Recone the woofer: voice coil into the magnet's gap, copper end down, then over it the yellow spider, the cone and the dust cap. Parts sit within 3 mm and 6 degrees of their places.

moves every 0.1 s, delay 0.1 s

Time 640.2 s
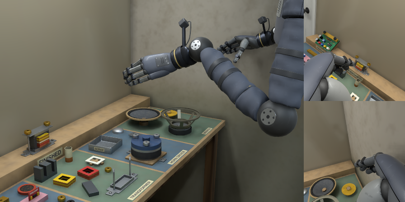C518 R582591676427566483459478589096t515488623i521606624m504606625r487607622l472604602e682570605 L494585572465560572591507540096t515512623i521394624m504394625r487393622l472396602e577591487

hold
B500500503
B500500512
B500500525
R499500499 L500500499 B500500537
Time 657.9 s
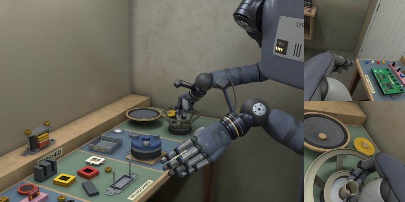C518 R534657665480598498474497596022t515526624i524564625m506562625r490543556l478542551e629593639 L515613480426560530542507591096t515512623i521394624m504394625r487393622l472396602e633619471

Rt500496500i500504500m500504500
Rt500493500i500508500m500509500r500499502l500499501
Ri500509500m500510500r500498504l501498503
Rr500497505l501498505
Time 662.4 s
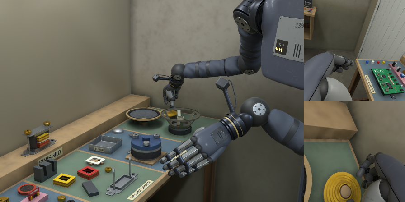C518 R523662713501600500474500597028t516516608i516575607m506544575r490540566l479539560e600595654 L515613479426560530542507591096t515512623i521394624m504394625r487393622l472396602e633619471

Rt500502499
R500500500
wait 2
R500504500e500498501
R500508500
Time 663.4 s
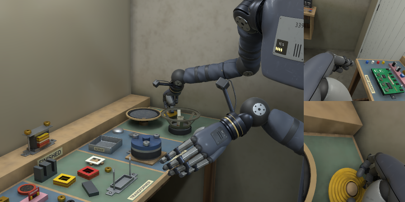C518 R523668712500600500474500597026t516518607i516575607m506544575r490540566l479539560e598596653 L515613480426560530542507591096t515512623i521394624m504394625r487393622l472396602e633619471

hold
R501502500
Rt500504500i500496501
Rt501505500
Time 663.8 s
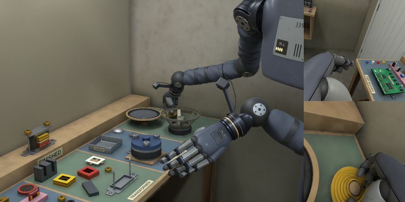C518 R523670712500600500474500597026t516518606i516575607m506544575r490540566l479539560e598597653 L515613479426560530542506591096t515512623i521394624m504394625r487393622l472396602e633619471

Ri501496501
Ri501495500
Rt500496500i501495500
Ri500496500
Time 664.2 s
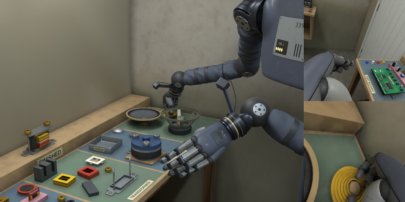C518 R523670712500600500474500597018t517523606i517569607m506544575r490540566l479539560e598597653 L515613479426560530542506591096t515512623i521394624m504394625r487393622l472396602e633619471

Rt500498500i500501500
Rt500503500i500499500m500500499r500500499l500500499
Rt500506500i500498500m500500497r500500497l500500497
R501498500
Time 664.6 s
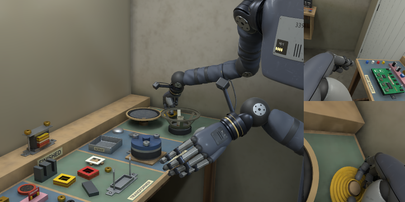C518 R523670712500600500474500597019t517521606i518566607m506544574r490540566l479539559e598597653 L515613479426560530542507591096t515512623i521394624m504394625r487393622l472396602e633619471

R501495500i500497499m500500497r500500497l501500497
R500492500t501504499i501495499m500500497r500500497
R499490500m500500497r500500497l500500498
R500488500i501495498m500500497r500500497l500500498
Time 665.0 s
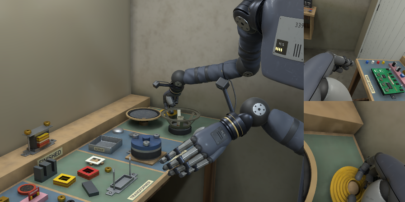C518 R523668712500600500474500597016t517524607i517567608m506544570r490540562l479539556e599596653 L515613480426560530542507591096t515512623i521394624m504394625r487393622l472396602e633619471

R500487500
R500488500t499503498m500500497r500501498l500501498
R500490500
R500494500
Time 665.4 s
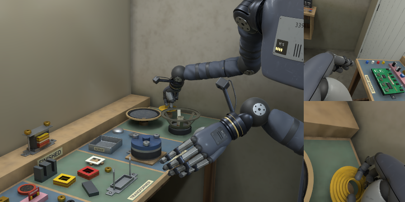C518 R523663712500600500474500597016t518524607i518567608m506544567r491540559l479540554e600595654 L515613480426560530542507591096t515512623i521394624m504394625r487393622l472396602e633619471

Rm500501498r499501499l500501499
hold
hold
R500495500
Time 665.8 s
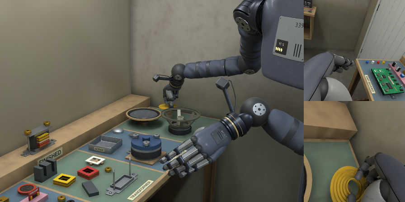C518 R523661712500600500474500597016t517524607i518567608m506545564r490541558l478541552e601594654 L515613480426560530542507591096t515512623i521394624m504394625r487393622l472396602e633619471

R500488500
R500478499
R501472495e510489506
R505472481500500501500
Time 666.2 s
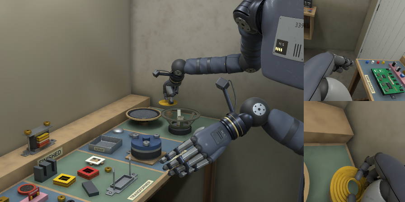C518 R523655712500600500474500597016t517524607i518567608m506545564r490541558l478541552e602593655 L515613480426560530542507591096t515512623i521394624m504394625r487393622l472396602e633619471

R508477466
R512488456
R513496451e523507484
R512500448499500501500e522507482
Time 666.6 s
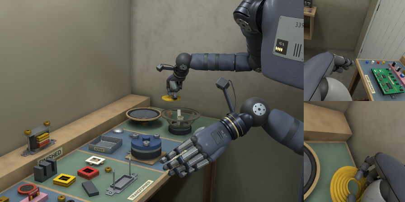C518 R527647697499600501475499597016t517524607i518567608m506545564r490541558l478541552e611592653 L515613480426560530542507591096t515512623i521394624m504394625r487393622l472396602e633619471

R512501448e520508481
R512502449e518509480
R511504452500500501500e515509480
R509510462
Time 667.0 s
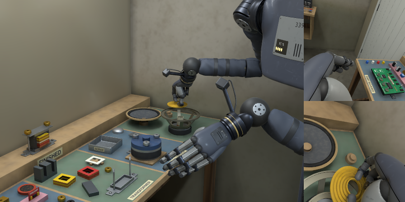C518 R532647674498600500475499597016t517524607i518567608m506545564r490541558l478541552e619596644 L515613480426560530542507591096t515512623i521394624m504394625r487393622l472396602e633619471

R506517474
R503518487
R501514496
R500507499
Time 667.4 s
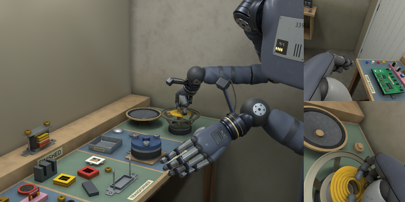C518 R534653665497600501475499597016t517524607i518567608m506545564r490541558l478541552e623599637 L515613479426560530542506591096t515512623i521394624m504394625r487393622l472396602e633619471

hold
R500500500
hold
hold
R500501500
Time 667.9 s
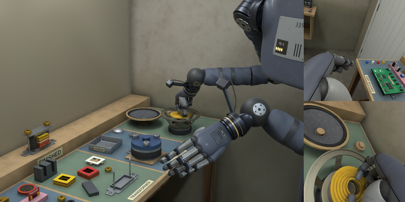C518 R534654665497600500475499597016t517524607i518567608m506545564r490541558l478541552e623600637 L515613479426560530542507591096t515512623i521394624m504394625r487393622l472396602e633619471

R500503500
R500504500t498502499r500501499
R500505500
R500505500
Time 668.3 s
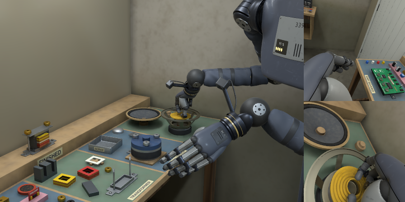C518 R534656665497600500475499597016t516524607i518567608m506545564r490542557l478541552e623600636 L515613479426560530542507591096t515512623i521394624m504394625r487393622l472396602e633619471

R500505500
R500505500
R500505500
R500505500
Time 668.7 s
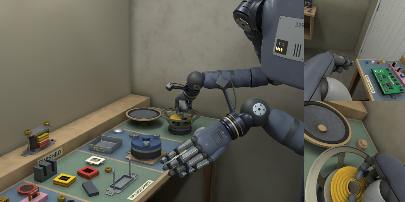C518 R534658665497600500475499597016t516524607i518567608m506545564r490542557l478541552e622601636 L515613480426560530542507591096t515512623i521394624m504394625r487393622l472396602e633619471

R500506500
R500506500
R500506500
R500505500
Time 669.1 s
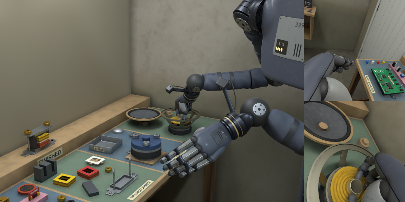C518 R533661665497600500475499597016t516524607i518567608m506545564r490542557l478541552e622601635 L515613480426560530542507591096t515512623i521394624m504394625r487393622l472396602e633619471

R501505500
R500506500
R500505500e499499502
R500503500
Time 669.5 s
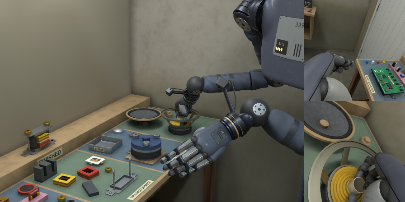C518 R533663665497600500475499597016t516524607i518567608m506545563r490542557l478541552e622602634 L515613479426560530542507591096t515512623i521394624m504394625r487393622l472396602e633619471

hold
R500500500
hold
hold
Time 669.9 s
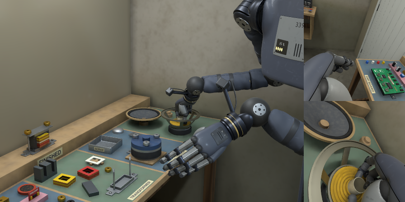C518 R533663665497600500475499597016t516524607i518567608m506545564r490542557l478541552e622602635 L515613479426560530542507591096t515512623i521394624m504394625r487393622l472396602e633619471

hold
hold
hold
Rt500502498i500495498
Rt500501499i500498499
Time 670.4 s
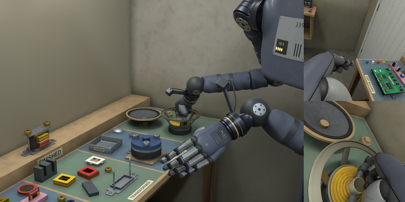C518 R533663665497600500475499597016t516524607i518567608m506545563r490542557l478541552e622602635 L515613479426560530542507591096t515512623i521394624m504394625r487393622l472396602e633619471

Rt500499500i500501500
Rt499498500i500502500
Rt499496500i500504500
Rt500498500
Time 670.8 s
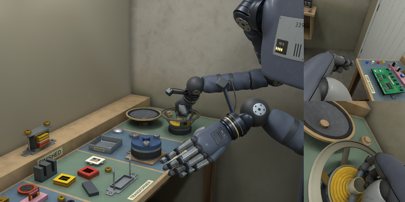C518 R534663665497600500475499597019t516523607i517568608m506545564r490542557l478541552e622602635 L515613479426560530542507591096t515512623i521394624m504394625r487393622l472396602e633619471

Rt500499500
hold
R500500500
R500495500
R500488500
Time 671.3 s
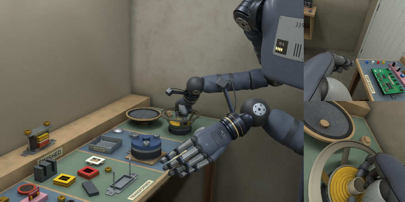C518 R534663665497600500475499597022t515521607i517571608m506545564r490542557l478541552e622602635 L515613479426560530542507591096t515512623i521394624m504394625r487393622l472396602e633619471

R500478500i500501500m500499504r500498502l500499502
R500470500t502503500i500498500m500499510r500498509l501498508
R492463500500501500500t501503499i500497499r500499508l501498507e494495512
R482460501501503500500i500498500m500500506e480500515
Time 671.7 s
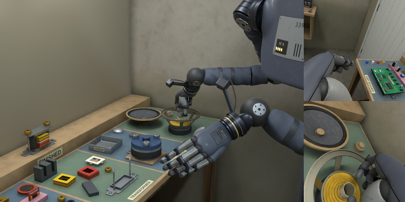C518 R533652665497600500475499597019t516523607i517570608m506544571r490540563l479539557e623600637 L515613479426560530542507591096t515512623i521394624m504394625r487393622l472396602e633619471

R467471503502506499500t500502499i500498499m500500501r500500501e461510514
R455487504503508499500t501500500i500501500m500500501r500500501e444517510
R448496504504510499500i500501500e437516506
R447500503504510499500e436512502
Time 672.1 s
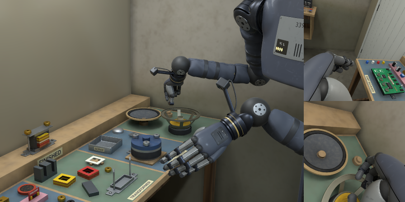C518 R518642666498600504484496599017t517524606i517569607m506544574r490540566l479539559e607603642 L515613480426560530542507591096t515512623i521394624m504394625r487393622l472396602e633619471

R450506503504509500500e440508497
R455514503504509500500e447506493
R468524502502506500500
R483531501501503500500
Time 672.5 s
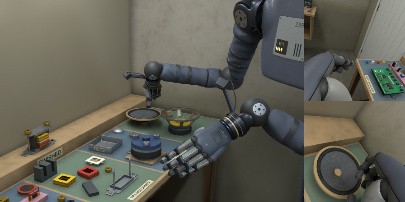C518 R497646668500600510498490600018t517524606i517570607m506544575r490540566l479539559e581607642 L515613479426560530542507591096t515512623i521394624m504394625r487393622l472396602e633619471

R495528500
R500519500
R501509500
hold
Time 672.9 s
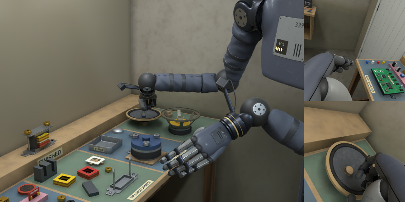C518 R494656669500599510500490599018t517524606i517570607m506544575r490540566l479539559e575609638 L515613480426560530542507591096t515512623i521394624m504394625r487393622l472396602e633619471

hold
hold
R500504500
R501508500
R501511500
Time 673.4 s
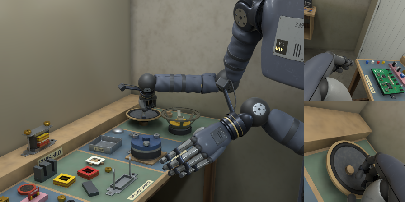C518 R494657669500599510500490599018t517524606i517570607m506544575r490540566l479539559e576609638 L515613480426560530542507591096t515512623i521394624m504394625r487393622l472396602e633619471

R500512500
R500510499
R501507500
R501503500
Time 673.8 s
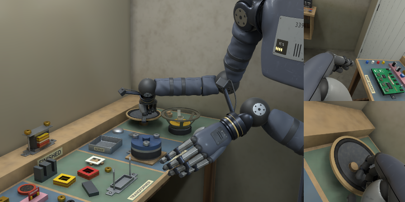C518 R494662668500599510500490599018t517524606i517570607m506544575r490540566l479539559e576610636 L515613480426560530542507591096t515512623i521394624m504394625r487393622l472396602e633619471

R500501500
Rt500504500i500496500
R500500500t500505500i500495500
hold
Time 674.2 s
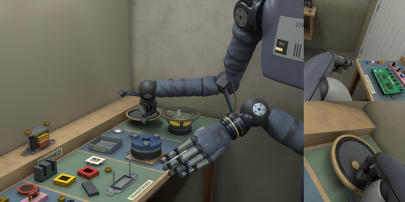C518 R494663668500599510500490599016t517525606i517569607m506544575r490540566l479539559e576610636 L515613480426560530542507591096t515512623i521394624m504394625r487393622l472396602e633619471

Ri501495500
Rt500502500i501495500
Rt500502500i501495500
Rt500503500i500495500
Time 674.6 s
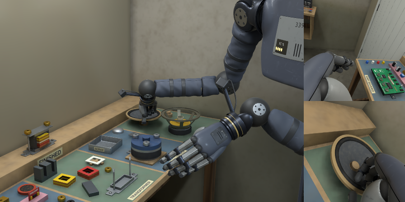C518 R494663668500599510500490599009t517529606i518562608m506544575r490540566l479539559e576610636 L515613480426560530542507591096t515512623i521394624m504394625r487393622l472396602e633619471

Rt500503500i500495500
Rt500499499i500499499
Rt500502498i500498498m500500499r500500499l500500499
Rt501505497i501496497m500500497r500500497l500500497
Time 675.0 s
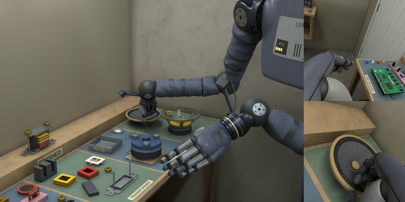C518 R494663668500599510500490599006t517530607i518559608m506544575r490540566l479539559e576610636 L515613480426560530542507591096t515512623i521394624m504394625r487393622l472396602e633619471

Rt501506498i501495498l501500497
R500499500t500506498i501493497m500500497r500500497
R500496500m500500497r500500497l501501497
R500493500m500500497
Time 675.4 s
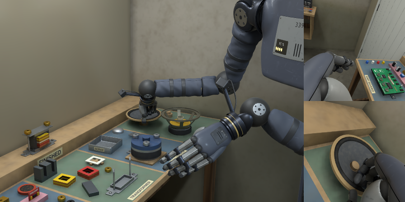C518 R494663668500599510500490599005t518532607i518560608m506544571r490540563l479539557e576610636 L515613480426560530542507591096t515512623i521394624m504394625r487393622l472396602e633619471

R500490500m500500497r500500497l500500498
R500488500m500500497r500501497l500500498e501497505
R500485500e501496506
R500483500m500500497r500501498l500501498e500496506
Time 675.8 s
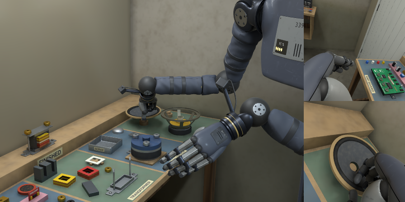C518 R494659668500599510500490599005t517532607i518560608m506544567r490540559l479540554e576610637 L515613480426560530542507591096t515512623i521394624m504394625r487393622l472396602e633619471

R500483500
R500487500m500500497r500501498l500501499
R500493500
hold
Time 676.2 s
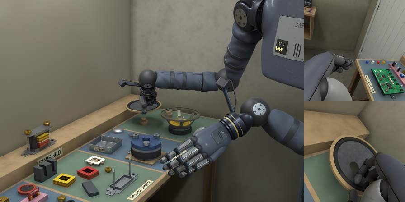C518 R494652668500599510500490599005t517532607i518560608m506544564r490542557l478541552e576608639 L515613480426560530542507591096t515512623i521394624m504394625r487393622l472396602e633619471

hold
hold
R500496500
R501491499
R503484498
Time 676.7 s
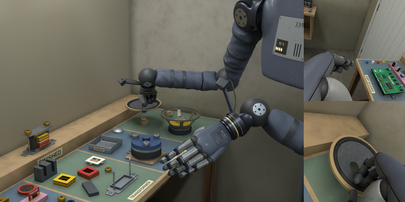C518 R494651668500599510500490599005t517532607i518560608m507544563r490542556l478541551e576608639 L515613480426560530542507591096t515512623i521394624m504394625r487393622l472396602e633619471

R507480496
R516482492500500501500
R525487487499500501500
R530493484499500501500
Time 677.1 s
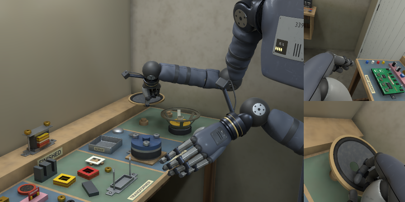C518 R499643666499599510500490600005t517532607i518560608m507544563r490542556l478541551e579608640 L514613480426560530542507591096t515512623i521394624m504394625r487393622l472396602e633619471

R532497484499500501500e530501497
R533499483499501501500e532500497
R533500483
R532501483499500501500
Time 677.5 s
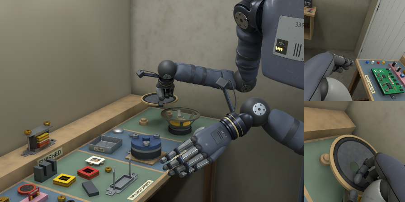C518 R513642658497600509501492600005t517532607i518560608m507544563r490542556l478541551e592609639 L515613480426560530542507591096t515512623i521394624m504394625r487393622l472396602e633619471

R532501483498500501500
R532501483
R530502484499500501500e531495493
R524507487
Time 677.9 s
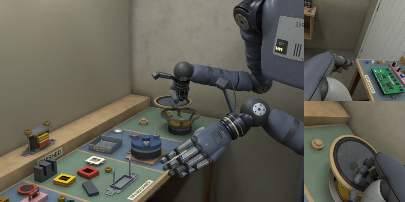C518 R527642650496600507501493600005t517532607i518560608m507544563r490542556l478541551e607609634 L515613479426560530542507591096t515512623i521394624m504394625r487393622l472396602e633619471

R518511491
R510512495
R503510498499500500500
R500506499
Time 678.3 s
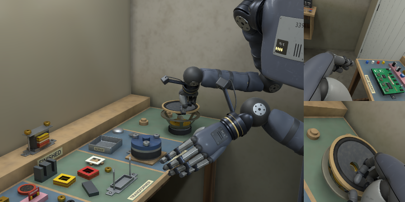C518 R534647647495600506501494600005t517532607i518560608m507544563r490542556l478541551e616607631 L515613479426560530542507591096t515512623i521394624m504394625r487393622l472396602e633619471

hold
hold
hold
Re499498504
R500501500e499496507
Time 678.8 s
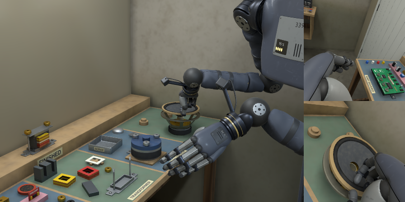C518 R534648647495600505501495600005t517532607i518560608m507544563r490542556l478541551e616607631 L515613479426560530542507591096t515512623i521394624m504394625r487393622l472396602e633619471

R500503501501500500500e500496506
R500505501e500498503
R500505500
R500505499
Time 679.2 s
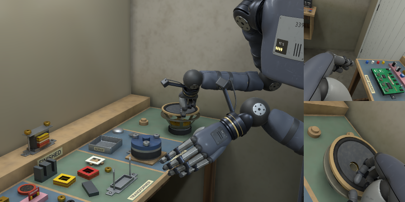C518 R534649647495600506501494600005t517532607i518560608m507544563r490542556l478541551e616606633 L515613480426560530542507591096t515512623i521394624m504394625r487393622l472396602e633619471

R500505500
R500505500e500497505
R500505500e499496507
R500505501e500498504
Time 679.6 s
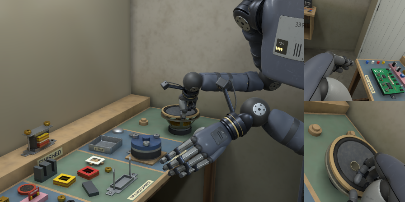C518 R534651647495600506501494600005t517532607i518560608m507544563r490542556l478541551e616605633 L515613479426560530542507591096t515512623i521394624m504394625r487393622l472396602e633619471

R500505500
R500505500
R500504500
hold
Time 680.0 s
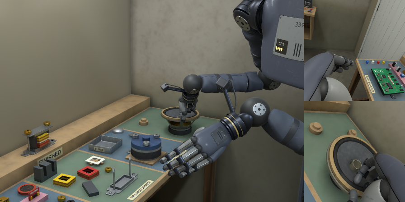C518 R534654647495600506501494600005t517532607i518560608m507544563r490542556l478541551e616605634 L515613479426560530542507591096t515512623i521394624m504394625r487393622l472396602e633619471

hold
hold
R500500500
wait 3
Rt500503499i501495498m500501500
Rt500501500i500499500m500501500
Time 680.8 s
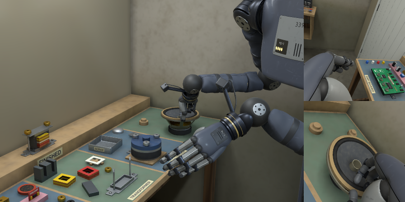C518 R533654647495600506501494600005t517532607i518560608m507544563r490542556l478541551e616605634 L515613479426560530542507591096t515512623i521394624m504394625r487393622l472396602e633619471

Rt500499500i500501500m500499500
Rt500497501i500503500m500499500
Rt500496500i500504499
hold
Rt500497500
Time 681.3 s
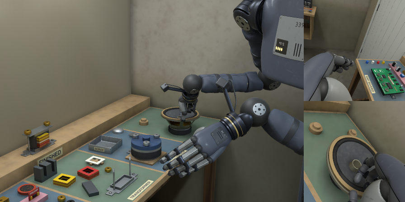C518 R533654647495600506501494600008t517530607i518563608m507544563r490542556l478541551e616605634 L515613480426560530542507591096t515512623i521394624m504394625r487393622l472396602e633619471

Rt500498500
R500499500t500498500
R500495500
R501488500t500501500i500501500m500500503r500499502l500499502
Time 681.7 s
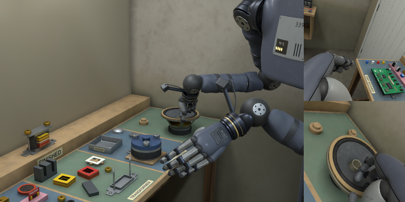C518 R534653647495600506501494600012t517527606i518564608m507544563r490542556l478541551e616605634 L515613480426560530542507591096t515512623i521394624m504394625r487393622l472396602e633619471

R501481500t500502500m500500506
R500476500m500500508r500499506l500499505
R499472500m500500506r500499504l500499503e496497508
R499473500t500501500m500500505e495497508
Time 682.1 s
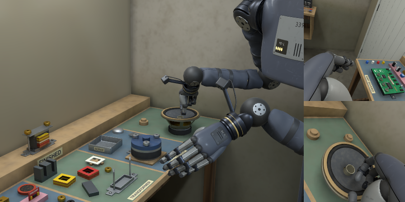C518 R534644647495600506501494600010t517529607i518565608m507543570r490541561l478540555e616605635 L515613479426560530542507591096t515512623i521394624m504394625r487393622l472396602e633619471

R500480500r500500502l501500502e496498505
R500487500e498499503
Rr500500502e499500502
Rr500500502l500500502
